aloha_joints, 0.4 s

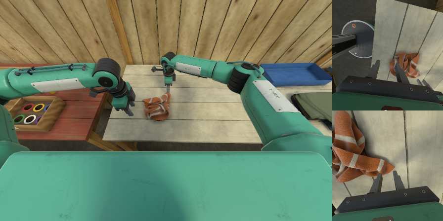R joints 78 11 -93 66 -96 83 -33, 664 -14 860, -7 -1 -100, 100 -1 -7, 32. L joints 84 51 -87 134 87 -86 -7, 408 165 996, 0 -9 -100, 100 0 0, 44. Torso joints 662. Base. Head 0 58. Camera 125 1 1438, 53 0 -85, 0 -100 0
[1.472, 0.888, -1.517, 2.334, 1.522, -1.504, -0.125, 0.40, 1.355, 0.192, -1.623, 1.160, -1.678, 1.443, -0.580, 0.29, 0.662, 0.000, 0.000, 0.000, 0.000, 1.011]

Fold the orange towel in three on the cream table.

[1.472, 0.888, -1.517, 2.334, 1.522, -1.504, -0.125, 0.40, 1.331, 0.189, -1.635, 1.151, -1.694, 1.418, -0.582, 0.29, 0.662, 0.000, 0.000, 0.000, -0.001, 1.009]
